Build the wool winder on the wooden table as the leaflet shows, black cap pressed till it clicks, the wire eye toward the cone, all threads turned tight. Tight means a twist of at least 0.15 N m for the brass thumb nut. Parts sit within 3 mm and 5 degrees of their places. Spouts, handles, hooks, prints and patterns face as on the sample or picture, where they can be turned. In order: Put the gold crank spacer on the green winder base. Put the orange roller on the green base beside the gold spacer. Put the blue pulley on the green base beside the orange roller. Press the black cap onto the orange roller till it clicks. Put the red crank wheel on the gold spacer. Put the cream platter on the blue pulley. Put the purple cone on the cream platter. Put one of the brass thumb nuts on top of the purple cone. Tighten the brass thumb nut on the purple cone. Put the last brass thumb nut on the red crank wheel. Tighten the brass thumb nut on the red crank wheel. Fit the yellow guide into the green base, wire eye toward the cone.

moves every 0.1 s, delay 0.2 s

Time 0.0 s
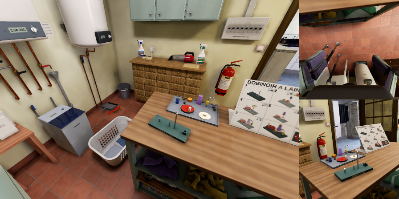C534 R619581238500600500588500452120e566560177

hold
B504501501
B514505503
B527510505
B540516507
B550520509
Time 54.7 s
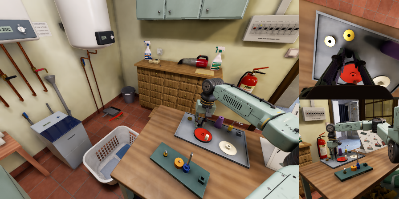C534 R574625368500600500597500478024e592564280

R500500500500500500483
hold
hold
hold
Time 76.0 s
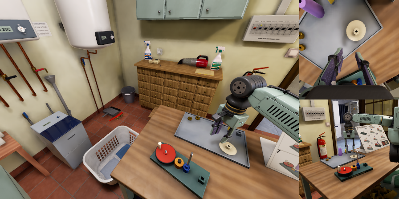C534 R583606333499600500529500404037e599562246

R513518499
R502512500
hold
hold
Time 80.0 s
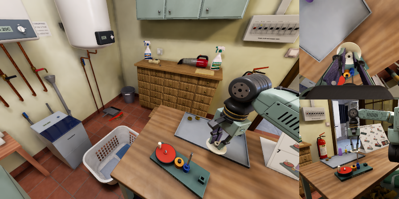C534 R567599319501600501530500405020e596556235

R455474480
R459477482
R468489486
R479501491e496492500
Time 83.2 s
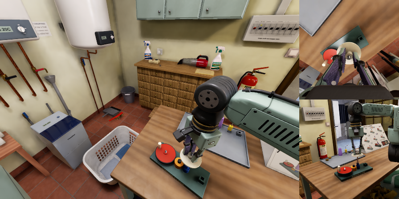C534 R539599306500600500530500405020e593549235

R500518500500500501500
R500511500
R500504500500500500500
R500501500
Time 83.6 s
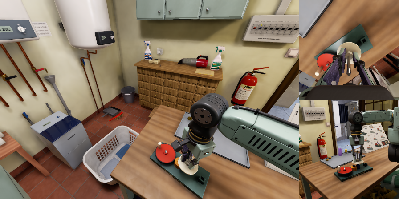C534 R539610306500600500530500405020e595553235

R500500500
hold
R500500500500500500512
hold
hold
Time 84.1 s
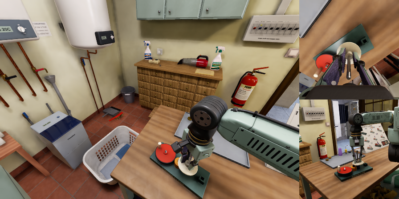C534 R539611306500600500530500405020e595554235

hold
hold
hold
R501491501e497493498
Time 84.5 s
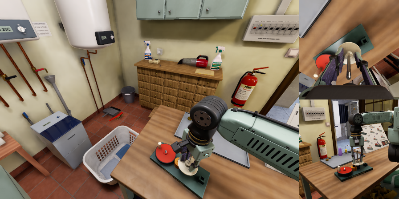C534 R539611306500600500530500405032e595554235

R503482503500500500509
R514480513
R526483525500501500500
R533490532500502500500
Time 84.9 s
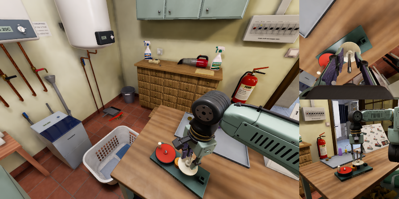C534 R542605309500600500530500405037e595551236

R536495535
R537497536500501500500e502502519
R539498537500502499500e501501520
R539498537e500500522
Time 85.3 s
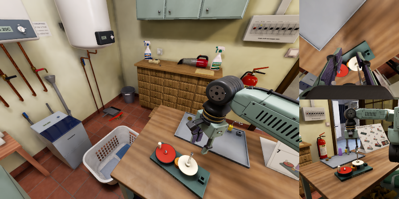C534 R556602323499600499528500404041e596553242

R538497537501501499500e500502524
R538497537501501499500e500503526
R538498537501502499500e499503527
R539498538e497502530
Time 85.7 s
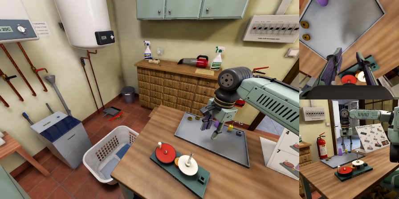C534 R570601336499600499526500403041e596553249

R538497537501502499500e496503531
R537497537e494503533
R537498537501501499500e493504535
R536499536501501499500e491504536
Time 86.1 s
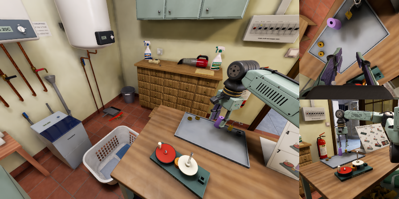C534 R586599352499600499523500403041e595555262

R533501532e490504534
R523507522500501498500
R513511513
R505508505
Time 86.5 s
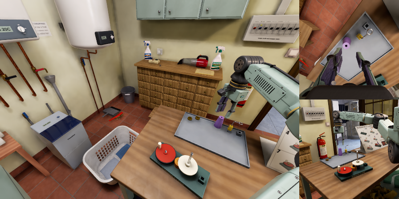C534 R601599366499600499522500402041e591556277

hold
hold
R500508501501500500500
R500516501
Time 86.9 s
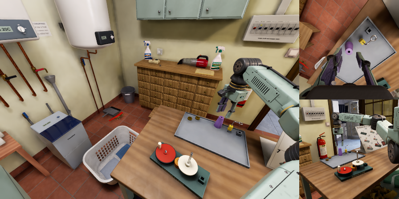C534 R603602368500600499522499402041e590558280

R500521501
R500521501
R500517500
R500512500
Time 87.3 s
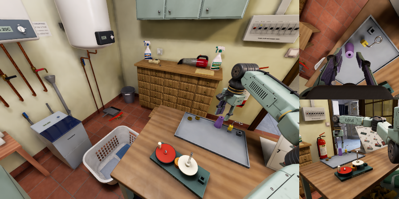C534 R603608368500600500522500402041e591561280

R500506500
hold
hold
R500500500500500500483
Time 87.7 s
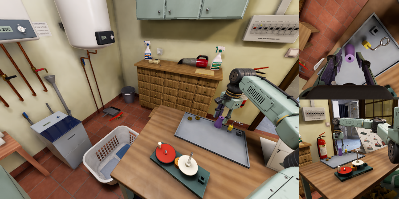C534 R603613368500600500522500402041e592564279

hold
hold
hold
hold
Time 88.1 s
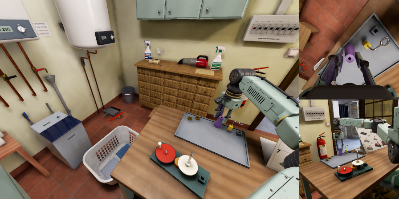C534 R603613368500600500522500402028e592564279

hold
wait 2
R499490498e499493498
R495480495e498486495
R484473484e501482484
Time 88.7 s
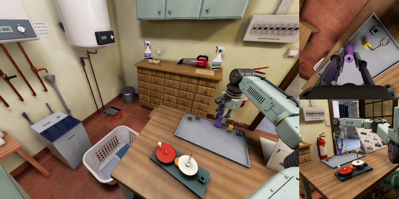C534 R602613368500600500522500402028e592564279

R473474473e504483473
R465475466e505484467
R462477463e504485467
R461478462e502485468
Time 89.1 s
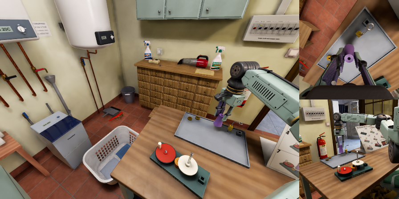C534 R595602360501600501522501402028e593558273

R461479462e500485470
R461479463e499486471
R460478462e497485472
R460478462e496486474
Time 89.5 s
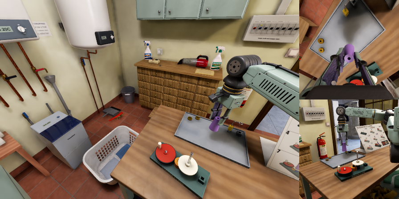C534 R579593345501600501522501402028e594551258

R461479463e495487476
R462479463e494487477
R461479462e493487477
R461479463
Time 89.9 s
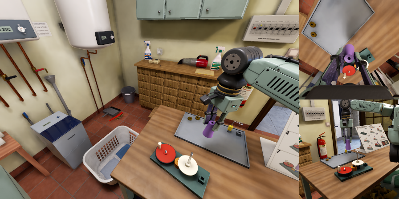C534 R562584329501600501522501402028e592545247

R461480463
R463483465e498498489
R468489469e503506496
R480502481e505509500
